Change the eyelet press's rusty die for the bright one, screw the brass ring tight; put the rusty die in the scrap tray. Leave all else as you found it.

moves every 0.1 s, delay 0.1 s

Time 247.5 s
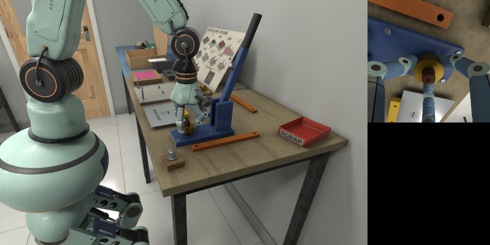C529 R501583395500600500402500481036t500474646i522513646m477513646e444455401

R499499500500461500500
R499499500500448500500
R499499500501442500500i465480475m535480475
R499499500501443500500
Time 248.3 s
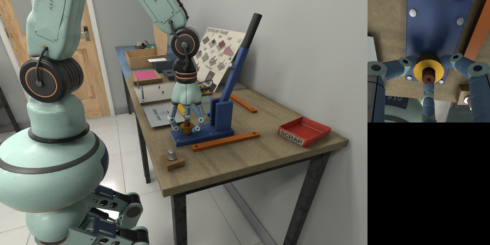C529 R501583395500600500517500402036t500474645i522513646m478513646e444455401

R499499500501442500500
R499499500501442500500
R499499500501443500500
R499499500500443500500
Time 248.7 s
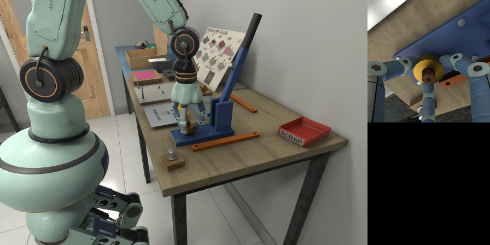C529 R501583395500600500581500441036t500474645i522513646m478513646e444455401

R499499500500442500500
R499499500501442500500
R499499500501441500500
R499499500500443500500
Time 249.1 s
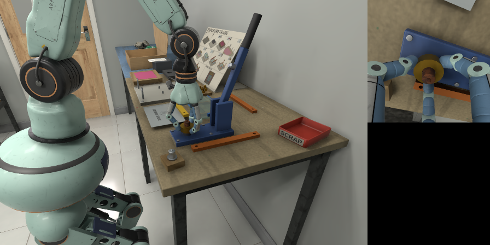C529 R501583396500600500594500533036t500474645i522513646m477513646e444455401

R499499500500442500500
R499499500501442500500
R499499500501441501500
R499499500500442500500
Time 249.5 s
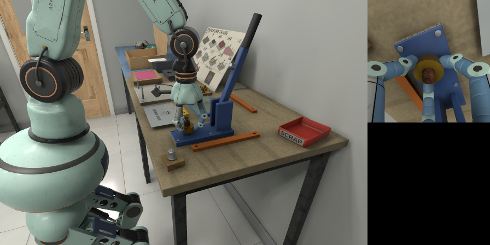C529 R501583396500600500546499589036t500474645i522513646m477513646e444455401

R499499500500442500500
R499499500500442500500
R500499500500441500500
R500499500500442500500
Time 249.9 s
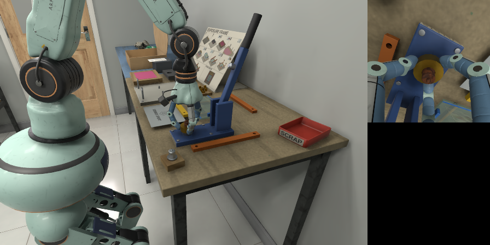C529 R501583396500600500452500588036t500474646i522513646m477512646e444455401

R500499500501442500500
R499499500501446500500
R499499500500466500500
Ri466479475m536481475
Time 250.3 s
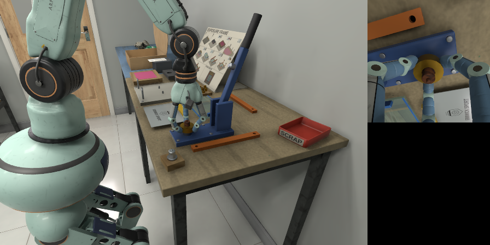C529 R501583395500600500407500537036t500474646i522513646m477512646e444455401

hold
R500499500500500500500
hold
hold
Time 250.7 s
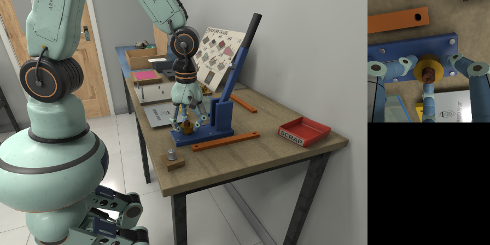C529 R501583396500600500406500533036t500474646i522512646m478513646e444455401

hold
hold
R499498500
hold
hold
R500500500
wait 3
R499499500500501500500t500518493i477487488m523487488
R499498500500502500500t500503499i496497499m504498499
R499498500500507501500t500498500i501501500m499501500
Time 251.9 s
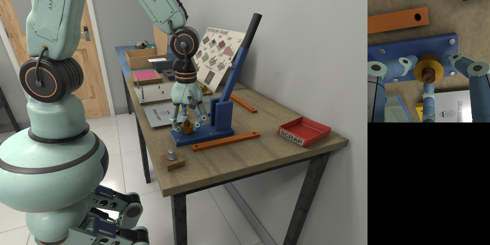C529 R501583396500600500406500534036t500473646i523512646m478513646e444455401

R499499500500516501500t500497500i503502500m497502500
R499499500499534500500t500496499i503503499m496502499
R499499500499550500500m497501500
R500500500500557500500
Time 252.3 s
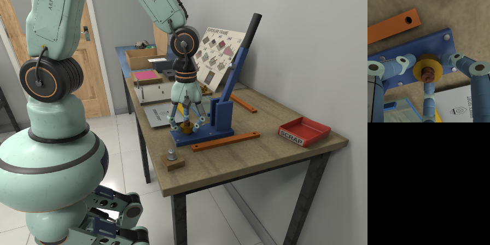C529 R500582396500600500418500557043t500469646i525514646m475515646e443455401

R500500499500559500500i502501500m498501500
R500500500499559500500t500500501i502501501m498501500
R500500500499559500500t500499501i502501501
R500500500500559500500
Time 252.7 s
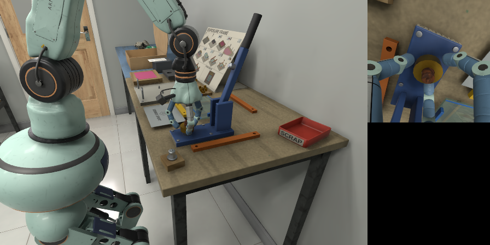C529 R500582396500600500501500600048t500468646i528516646m472516646e443455401

R500500500500560500500
R501500500500558501500i500501500
R501500500500558500500m499500500
R500500500500558500500
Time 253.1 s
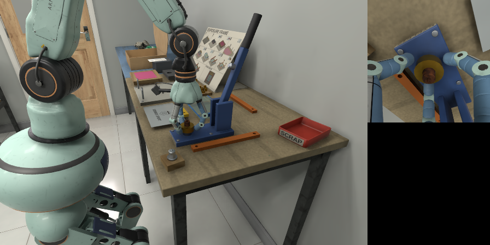C529 R501582395500600500578500562050t500467646i529516647m472517646e443455401

R499499500500558500500
R500499500499559500500
R500500500499559500500
R500500500500558500500
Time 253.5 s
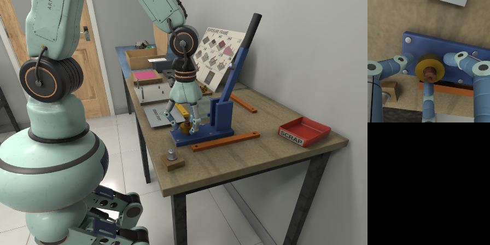C529 R500582395500600500600500491050t500467646i529517647m471516646e443454401

R500500500500558500500
R500500500500558500500
R500500500500558500500
R500500500500558500500
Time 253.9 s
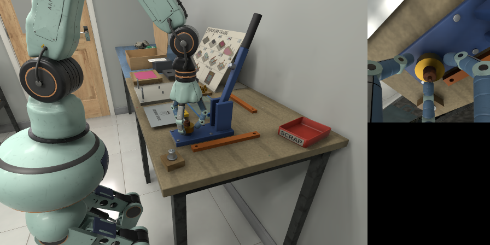C529 R500582396500600500547500412050t500467646i529517647m471516646e443455401

R500500500499558500500
R500500500499558500500
R500500500500559500500
R500500500500559500500
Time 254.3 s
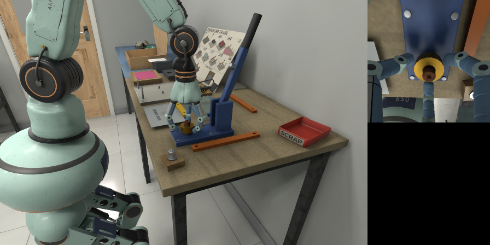C529 R500582396500600500463500407050t500467646i529517647m471516646e443455401

R500500500500558500500
R500499500499559500500
R500499500499554501500
R500500500500534500500
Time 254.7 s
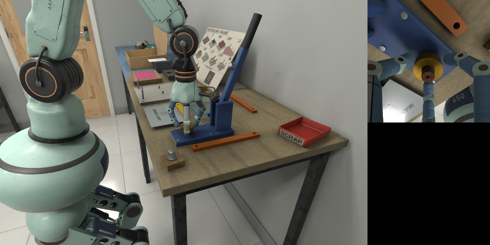C529 R500582395500600500405500468050t500467646i529517647m471516646e443455401

hold
R500500500500502500500
hold
hold
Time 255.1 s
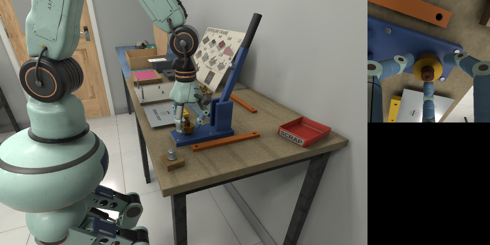C529 R501582395500600500401500488050t500467646i529517647m471516646e443455401

hold
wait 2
R500501500
hold
hold
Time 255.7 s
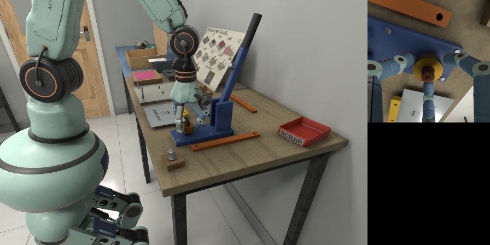C529 R501582395500600500401500488050t500467646i529517647m471516646e443455401

hold
Rt500504500i496497500m504498500
hold
Rt500504500i496497500
Rt500504500i495497500m504498500
Rt500499500i495497500m504498500
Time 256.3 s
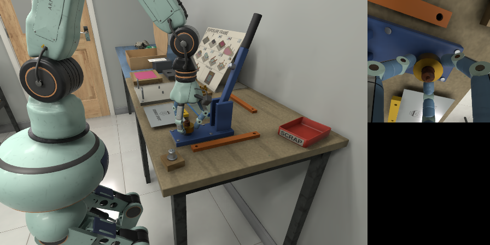C529 R501582395500600500401500488042t500471646i524514647m475514646e443455401

Ri498499500
Rt500506498i493496497m506497498
Rt500519494i478488489m520488490
Rt500529487i466481477m532482479
Rt500530484i463479473m535479475
R500500501500487500500
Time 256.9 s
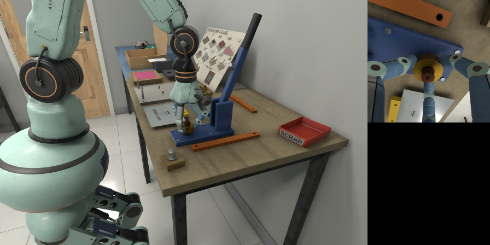C529 R501582395500600500401500488036t500473646i522513646m478514646e443455401

R500499501500463500500t500527486i467480477m531480478
R499499501501446500500t500521491i472483483m526484484
R499499501501441500500t500524489i469481480m530482481
R499499501500440500500t500527486i466479476m533480477
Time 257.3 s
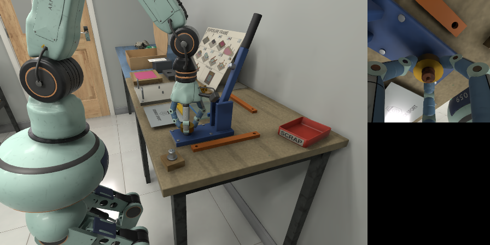C529 R501582395500600500417500444036t500474646i522513646m478514646e443455401

R499499501500439500500t500528485i465478474m534479475
R499499501501438501500
R499499501501439501500
R499499501501439500500
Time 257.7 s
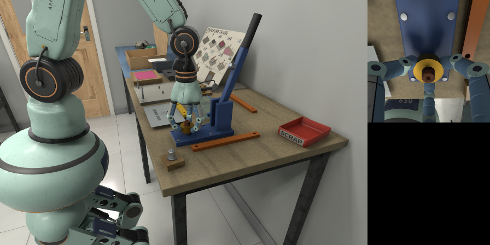C529 R501582395500600500502500400036t500474645i521513646m478514646e443455401

R498499501501439500500
R498499500500439500500
R498499500500439500500
R498499500500439501500
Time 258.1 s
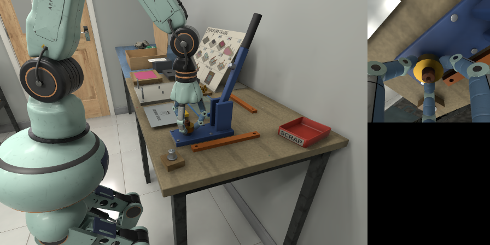C529 R501582395501600500572499430036t500474645i521514646m478514646e443455401

R498499500500439501500
R499499500501439500500
R498499500501439500500
R499499500500440500500
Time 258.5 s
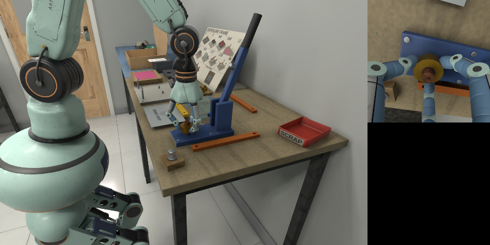C529 R501582396501600500599499514036t500474645i521514646m478514646e443455401

R499499500500439500500
R499499500500439500500
R499499500500440500500m535480476
R499499500500440500500
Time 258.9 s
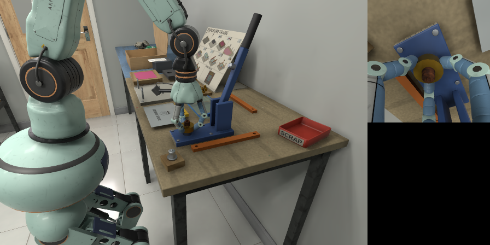C529 R501582396500600500540500592036t500474645i521514646m478513646e443455401

R499499500500441500500
R499499500500440500500
R499499500500440500500
R499499500500440500500
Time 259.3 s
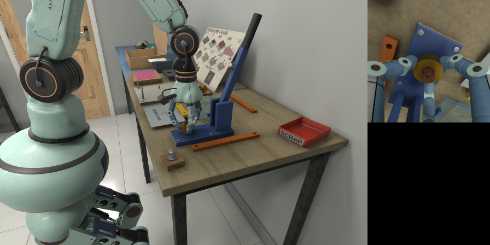C529 R501582396500600500465500594036t500474645i521513646m478514646e443455401

R499499500501441500500
R500499500501453500500
R500499500500476500500
Rt500526487i468479477m533482478
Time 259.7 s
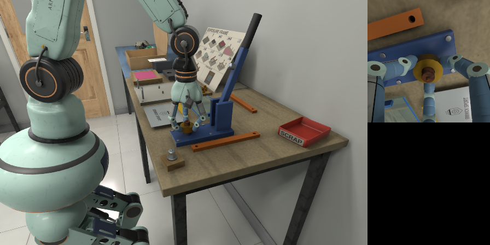C529 R501582395500600500406500534036t500474645i521513646m478514646e443455401

Rt500520492i474483485m526485485
Rt500521491i473482484m527485484
Rt500524489i470481480m530482481
Rt500517493i478486488m522488488
Rt500506498i492495497m508496497
R500499500500502500500t500499500i501501500m499501500
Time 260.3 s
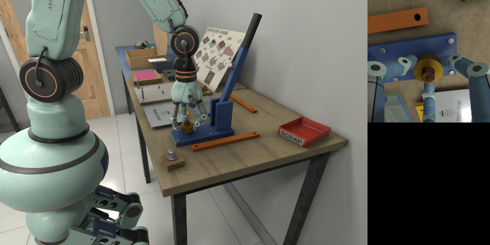C529 R501582395500600500406500533037t500473646i522513646m478514646e443455401

R500499500500508500500t500497500i503502500m497502500
R500500500500516500500t500496500i504502500m496502500
R499500500500533500500
R499500500500550500500i503502500m497501500
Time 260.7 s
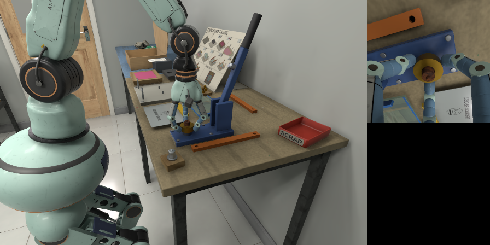C529 R500582396500600500418500557045t500469646i526515647m474516646e443455401

R500500500500558500500i503502500
R501500500500558500500t500499500m498500500
R500500500500559500500
R500500500499559500500
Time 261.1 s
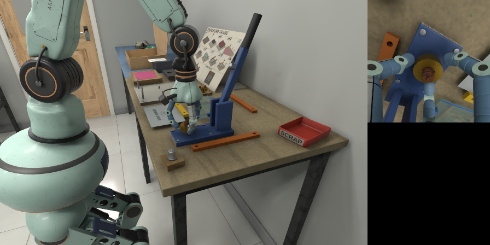C529 R501582396500600500490500600049t500468646i528517647m472517646e443454401

R500500500499559501500m499500500
R500500500500559501500
R500500500500558500500t500499501
R500500500500559500500
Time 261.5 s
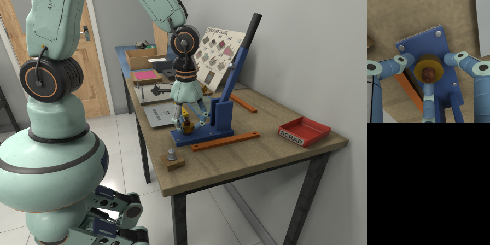C529 R501582396500600500570500571050t500467646i529517647m471517646e443455401

R500500500499559500500
R500500500499559500500
R500500500500559500500
R500500500500558500500
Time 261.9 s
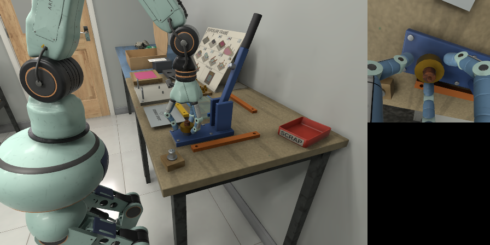C529 R501582396500600500600500492051t500466647i529517647m471517646e443454401

R500500500500559500500
R500500500500558500500
R500500500499558500500
R500500500499558500500
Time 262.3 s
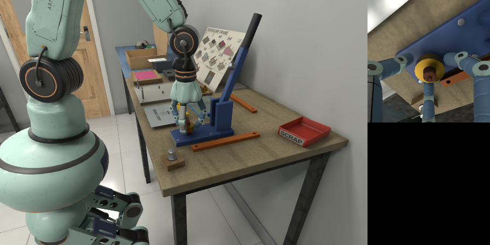C529 R501582396500600500557500418051t500466647i529517647m471517646e443454401

R500500500500558500500
R500500500500559500500
R500500500500560500500
R500500500499558500500
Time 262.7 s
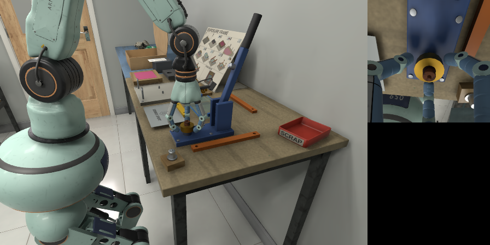C529 R501582396500600500474500403051t500466647i529517647m471517646e443454401

R500500500499559500500
R500500500500559500500
R500500500500559500500
R500500500500555500500
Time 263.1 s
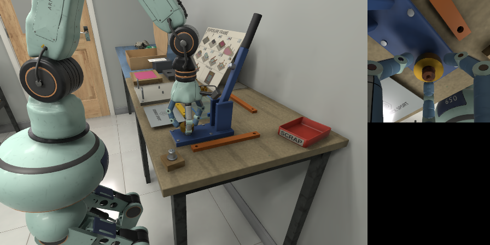C529 R501582395500600500409500459051t500466647i529517647m471517646e443454401

R500500500500533500500
R500500500500513501500
hold
hold
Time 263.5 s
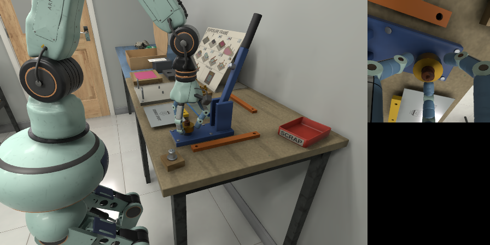C529 R501582396500600500401500488051t500466647i529517647m471517646e443455401

Rt500506500i496497500m504498501
hold
Rt500506500i496497500m504498500
Rt500501500i495497500m505497500
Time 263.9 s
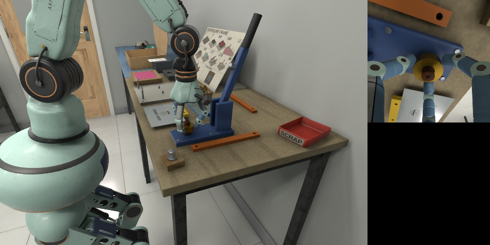C529 R501582396500600500401500488043t500471647i525514647m474515647e443455401

Ri495498500m505497499
Ri499500500m505497500
Rt500508497i493496497m507496497
Rt500520492i478488489m521488489
Rt500525488i472484483m527484483
